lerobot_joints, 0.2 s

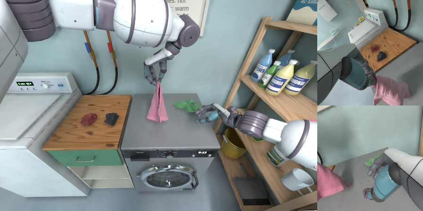R joints 58 73 -63 123 34 -29 107, 644 -223 1027, 23 73 -64, 95 -30 -1, 40, tips 21 28 153, 30 88 154, 5 88 154. L joints 129 12 -112 86 97 -109 149, 715 13 1211, 0 0 -100, -9 -100 0, 0, tips 22 -44 154, 30 -61 154, 6 -61 153. Torso joints 531. Base. Head 0 40. Camera 161 0 1516, 76 0 -64, 0 -100 0
{"right_j1.pos": 58.3, "right_j2.pos": 73.4, "right_j3.pos": -62.7, "right_j4.pos": 122.7, "right_j5.pos": 33.8, "right_j6.pos": -29.2, "right_j7.pos": 106.6, "right_grip.pos": 33, "right_thumb_x.pos": 21.1, "right_thumb_y.pos": 27.9, "right_thumb_z.pos": 153.1, "right_index_x.pos": 29.9, "right_index_y.pos": 88.0, "right_index_z.pos": 154.1, "right_middle_x.pos": 5.5, "right_middle_y.pos": 88.2, "right_middle_z.pos": 154.2, "left_j1.pos": 128.9, "left_j2.pos": 12.5, "left_j3.pos": -112.0, "left_j4.pos": 85.6, "left_j5.pos": 96.9, "left_j6.pos": -108.7, "left_j7.pos": 149.4, "left_grip.pos": 0, "left_thumb_x.pos": 21.9, "left_thumb_y.pos": -44.2, "left_thumb_z.pos": 154.0, "left_index_x.pos": 30.0, "left_index_y.pos": -60.9, "left_index_z.pos": 154.3, "left_middle_x.pos": 6.2, "left_middle_y.pos": -60.7, "left_middle_z.pos": 152.8, "t1.pos": 530.6, "forward.pos": 0.0, "left.pos": 0.0, "turn_left.pos": 0.0, "pan.pos": 0.0, "tilt.pos": 40.1}

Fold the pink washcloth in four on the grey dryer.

{"right_j1.pos": 54.3, "right_j2.pos": 71.3, "right_j3.pos": -58.8, "right_j4.pos": 130.9, "right_j5.pos": 20.5, "right_j6.pos": -43.5, "right_j7.pos": 122.0, "right_grip.pos": 33, "right_thumb_x.pos": 21.3, "right_thumb_y.pos": 27.8, "right_thumb_z.pos": 153.1, "right_index_x.pos": 29.8, "right_index_y.pos": 88.0, "right_index_z.pos": 154.1, "right_middle_x.pos": 5.5, "right_middle_y.pos": 88.3, "right_middle_z.pos": 154.1, "left_j1.pos": 129.0, "left_j2.pos": 12.5, "left_j3.pos": -111.9, "left_j4.pos": 85.6, "left_j5.pos": 96.9, "left_j6.pos": -108.8, "left_j7.pos": 149.4, "left_grip.pos": 0, "left_thumb_x.pos": 24.8, "left_thumb_y.pos": -75.0, "left_thumb_z.pos": 141.6, "left_index_x.pos": 28.4, "left_index_y.pos": -41.8, "left_index_z.pos": 146.0, "left_middle_x.pos": 6.7, "left_middle_y.pos": -55.0, "left_middle_z.pos": 149.7, "t1.pos": 530.0, "forward.pos": 0.0, "left.pos": 0.0, "turn_left.pos": 0.0, "pan.pos": 0.0, "tilt.pos": 40.1}
